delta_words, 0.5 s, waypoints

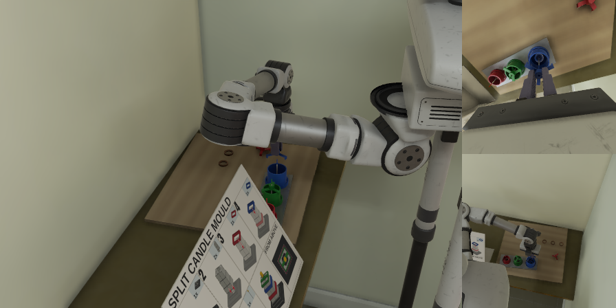R 92 852 1257, 0 100 0, 42 0 91, 14. Base. Camera 988, -2 57 82, 100 4 0

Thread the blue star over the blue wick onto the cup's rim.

R right 1 down 8 cw 2 close 5 B500500500
